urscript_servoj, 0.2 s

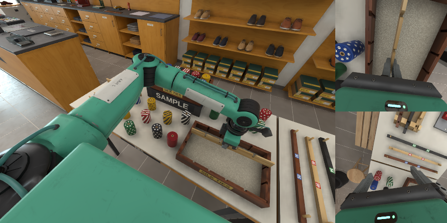R joints 103 47 -91 66 -85 101 -93, 703 -423 262, 0 1 -100, -92 -40 0, 110. L joints 90 9 -99 103 88 -80 -1, 467 -84 64, 0 -3 -100, -100 8 0, 5. Torso joints 614. Base. Camera 128 32 564, 61 29 -74, 43 -90 0
servoj([1.8019, 0.8163, -1.5937, 1.1598, -1.4784, 1.7641, -1.6292]) # right
rq_move(0) # right
servoj([1.5702, 0.1507, -1.7252, 1.7894, 1.5340, -1.3894, -0.0139]) # left
rq_move(242) # left
set_torso([0.614])
set_base([0.000, 0.000, 0.0000])

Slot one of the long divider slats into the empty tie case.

servoj([1.5673, 0.1562, -1.7280, 1.7920, 1.5298, -1.3867, -0.0159]) # left
rq_move(254) # left
set_base([0.000, 0.000, 0.0002])
